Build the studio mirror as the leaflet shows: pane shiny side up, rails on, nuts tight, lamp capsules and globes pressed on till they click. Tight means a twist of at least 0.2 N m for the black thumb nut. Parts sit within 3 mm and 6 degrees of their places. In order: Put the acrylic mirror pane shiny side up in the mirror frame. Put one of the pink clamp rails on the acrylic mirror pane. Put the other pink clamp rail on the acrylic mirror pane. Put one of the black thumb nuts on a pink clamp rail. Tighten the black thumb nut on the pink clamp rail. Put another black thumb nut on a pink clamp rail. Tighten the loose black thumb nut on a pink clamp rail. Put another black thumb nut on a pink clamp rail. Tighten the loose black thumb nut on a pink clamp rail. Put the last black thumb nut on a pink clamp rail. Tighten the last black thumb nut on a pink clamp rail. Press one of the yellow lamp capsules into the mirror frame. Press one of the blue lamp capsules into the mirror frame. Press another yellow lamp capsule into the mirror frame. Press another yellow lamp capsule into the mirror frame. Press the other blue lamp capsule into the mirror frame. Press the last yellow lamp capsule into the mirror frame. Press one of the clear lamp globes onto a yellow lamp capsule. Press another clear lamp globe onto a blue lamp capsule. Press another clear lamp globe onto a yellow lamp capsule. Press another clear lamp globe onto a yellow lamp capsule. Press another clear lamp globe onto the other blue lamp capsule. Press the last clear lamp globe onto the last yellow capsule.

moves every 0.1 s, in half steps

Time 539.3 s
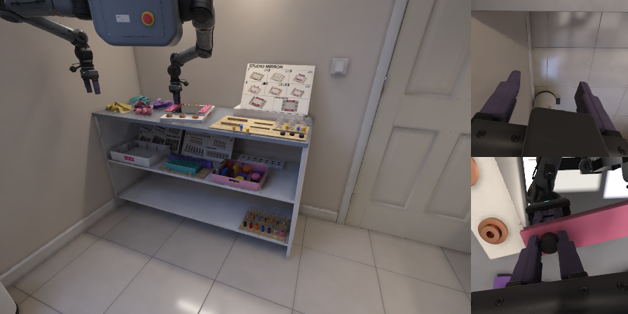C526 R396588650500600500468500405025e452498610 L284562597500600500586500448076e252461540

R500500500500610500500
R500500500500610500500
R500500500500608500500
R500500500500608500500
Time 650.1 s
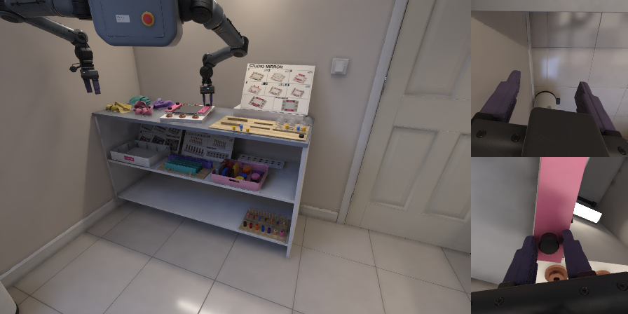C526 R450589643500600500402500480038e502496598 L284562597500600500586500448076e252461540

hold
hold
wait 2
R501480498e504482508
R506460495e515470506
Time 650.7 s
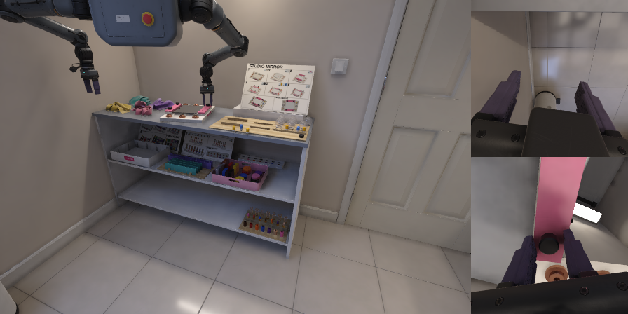C526 R450587642500600500402500481038e503494599 L284562597500600500586500448076e252461540

R521450483
R538454463
R556472449
R565490438
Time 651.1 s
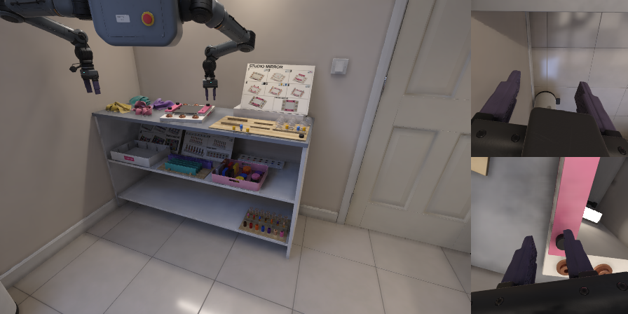C526 R458578636500600501402500481038e513489593 L284562597500600500586500448076e252461540

R571500430
R576500426
R579500426
R579500426
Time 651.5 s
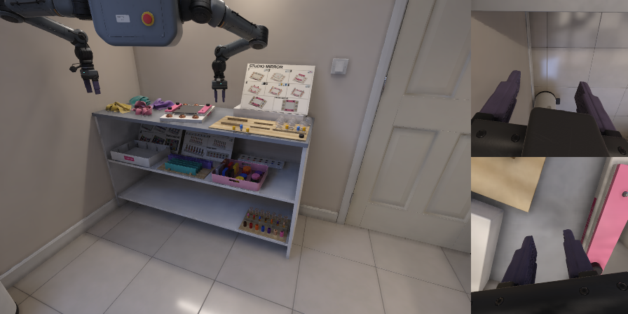C526 R475578620500600501402500481038e529484577 L285562597500600500586500448076e252461540

R579502426
R579502426
R579500426
R577500425
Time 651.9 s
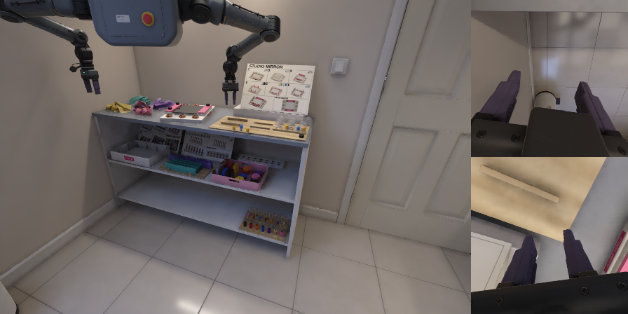C526 R492578604500600500402500480038e540475558 L284562597500600500586500448076e252461540

R577500425
R579500426
R579500426
R576500426
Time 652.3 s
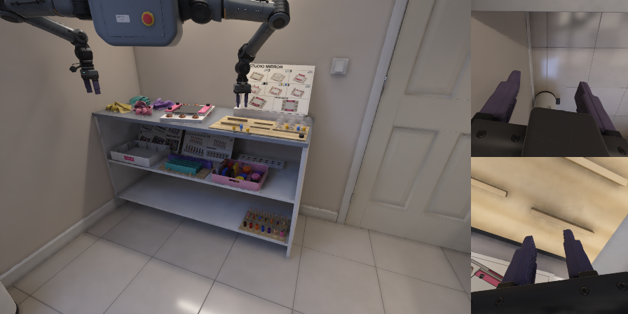C526 R510578587500600500402500480038e544462541 L285562597500600500586500448076e252461540

R576500426
R579500426e497446439
R579500426
R578500428
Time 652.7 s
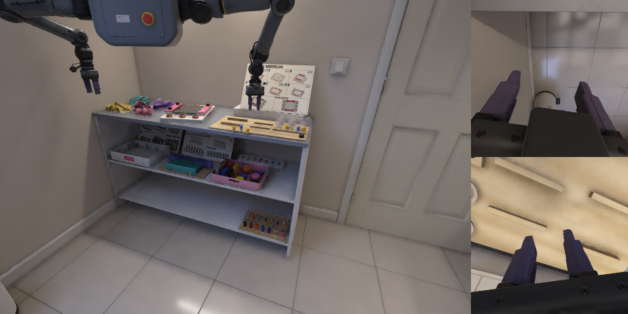C526 R527578571500600500402500480038e544449528 L284562597500600500586500448076e252461540

R579500426
R579500426
R577500425
R577498425
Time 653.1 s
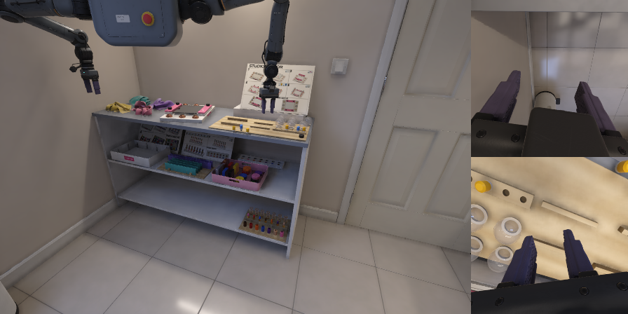C526 R545578555500600500402500480038e542441521 L284562597500600500586500448076e252461540

R579498426e492484480
R578500428e494492484
R576500426e497496490
R576500426e500500497
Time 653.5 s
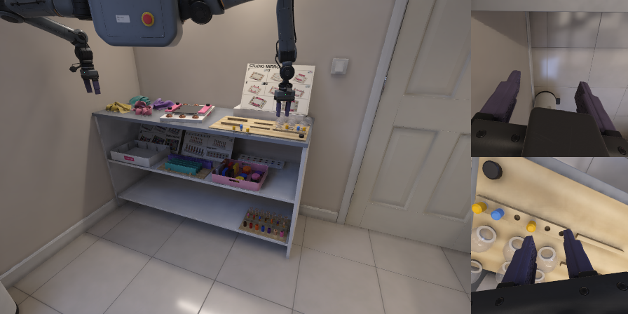C526 R562578538500600500402500480038e540438518 L284562597500600500586500448076e252461540

R566500437e501506498
R556500449
R544500458
R538502463
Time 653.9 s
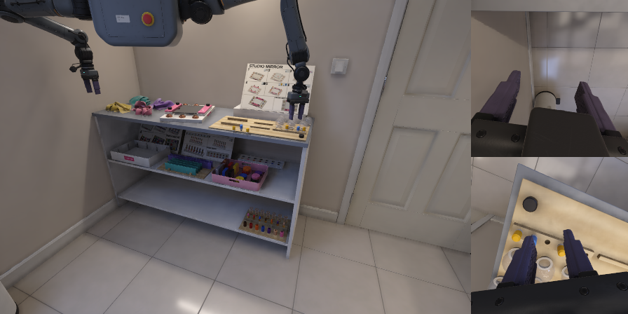C526 R575578526500600500402500480038e541440518 L284562597500600500586500448076e252461540

R535506468
R532508471
R523514477
R515516486
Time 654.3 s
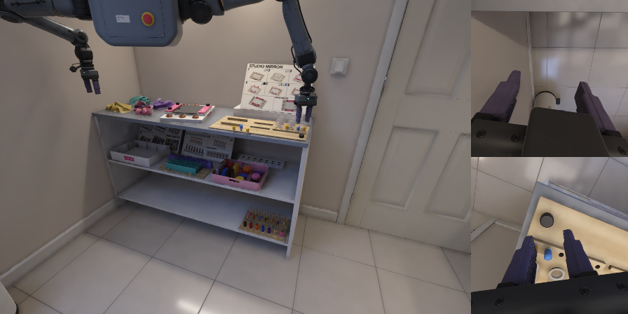C526 R582580520500600500402500480038e542444519 L285562597500600500586500448076e252461540

R506510495
hold
hold
hold
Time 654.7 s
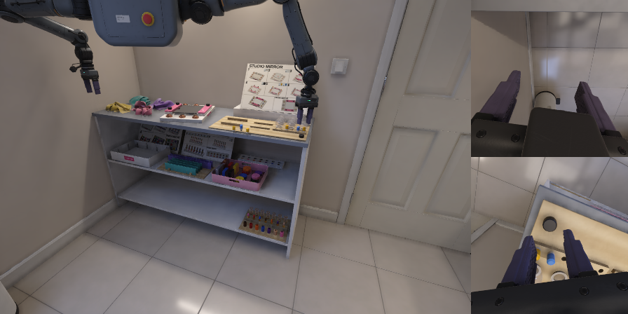C526 R583581519500600500402500480038e542445520 L284562597500600500586500448076e252461540

R499524502
R500548503
R499566504
R500570503e510570559
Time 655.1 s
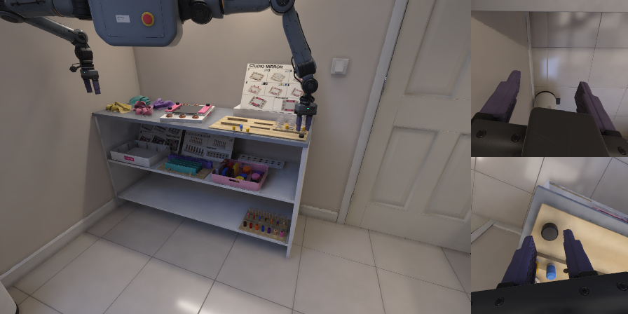C526 R583592520500600500402500480038e544453525 L284562597500600500586500448076e252461540

R500556503e507562556
R498536499
R501516498
R500506500500500500500
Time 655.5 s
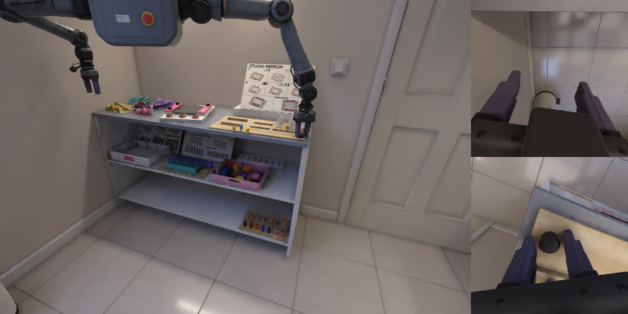C526 R583599520500600500402500480038e544463533 L284562597500600500586500448076e252461540

hold
hold
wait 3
R501500498
hold
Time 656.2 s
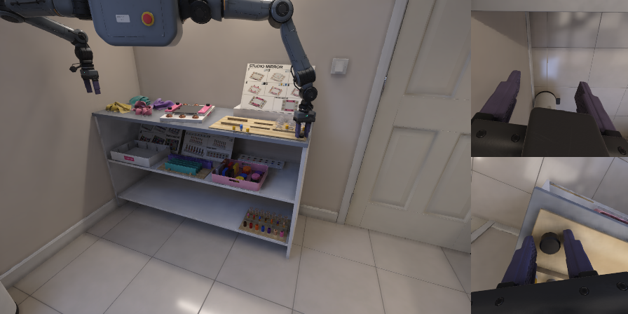C526 R583599520500600500402500480038e544464533 L284562597500600500586500448076e252461540

hold
hold
R500500500500500500462
hold
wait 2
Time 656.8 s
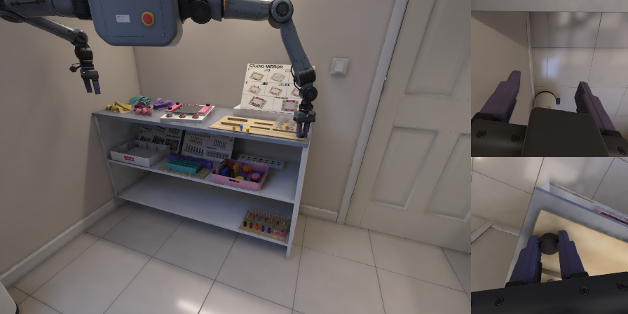C526 R583599520500600500402500480025e544464533 L284562597500600500586500448076e252461540

hold
hold
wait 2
R500478500
R500454500e500448476 Le498500499
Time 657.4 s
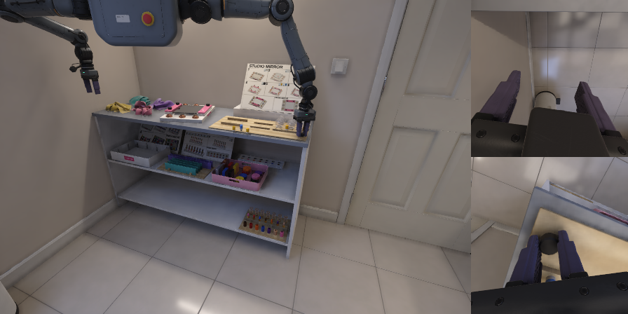C526 R583596520500600500402500480025e545462532 L284562598500600500586500448076e252461540

R502432501
R494422505
R476428517499498502500
R455446529499496502500
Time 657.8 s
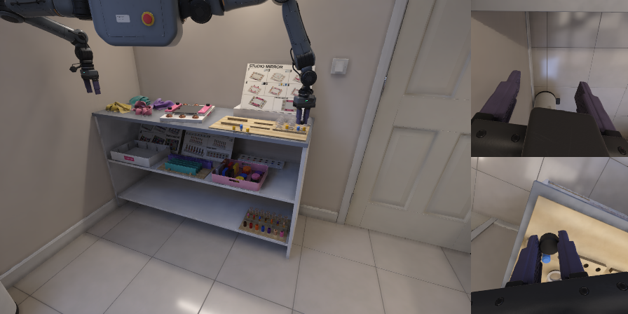C526 R579580522500600500402500479025e543444525 L285562597500600500586500448076e252461540

R436470543500494500500
R423490551500492500500
R415498555500492503500
R410500559500492503500
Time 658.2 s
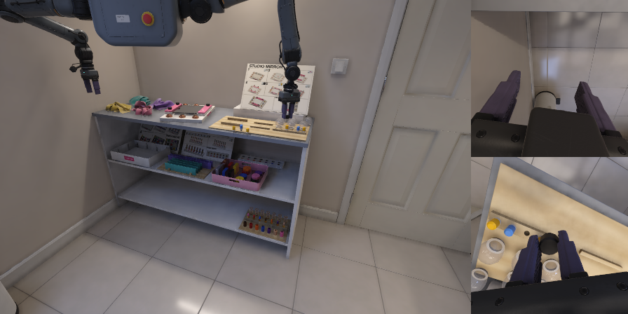C526 R562578533500600500404500474025e541436523 L284562597500600500586500448076e252461540

R409500560500492500500
R406500561500492500500
R407500559500492500500
R409500560500492500500
